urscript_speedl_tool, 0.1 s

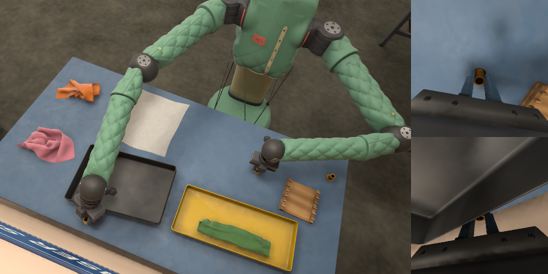R -358 1066 159, -30 89 -36, 77 0 -64, 22. L 339 1068 388, 0 100 1, 94 0 -34, 22. Base. Camera 1089, 8 89 45, 100 -9 0

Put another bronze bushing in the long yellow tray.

speedl(in_tool([-0.024, 0.010, -0.159, 0.00, 0.00, 0.00]), a=5) # right
rq_move(219) # right
speedl(in_tool([-0.012, 0.003, -0.097, 0.00, 0.00, 0.00]), a=5) # left
rq_move(217) # left
set_base([0.000, 0.000, 0.00])
